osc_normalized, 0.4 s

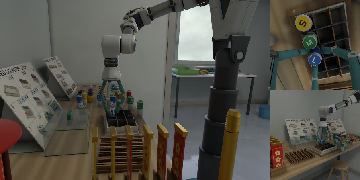R 509 -86 65, 0 2 -100, -66 75 1, 32, tips 0 -22 199, 18 11 199, -20 12 199. Base. Camera 619 742 349, -25 -95 -21, -97 25 2

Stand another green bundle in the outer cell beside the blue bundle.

[-0.001, 0.002, 0.266, 0.000, 0.000, 0.000, 0.55, 0.000, -0.019, 0.000, 0.022, 0.012, 0.002, -0.011, 0.003, 0.003, 0.000, 0.000, 0.000]
